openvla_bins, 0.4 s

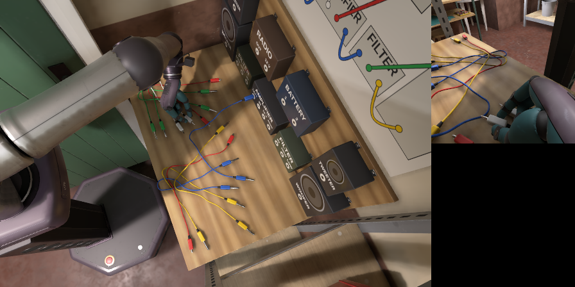R -98 -90 927, 49 60 63, -60 76 -26, 2, tips 15 35 124, 16 59 125, 6 44 67, -10 40 59, -21 40 53. Base. Camera 892, 4 -30 -95

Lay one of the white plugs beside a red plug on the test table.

128 128 128 128 128 128 0 129 128 127 128 128 128 128 128 127 128 128 128 128 129 127 128 128 128
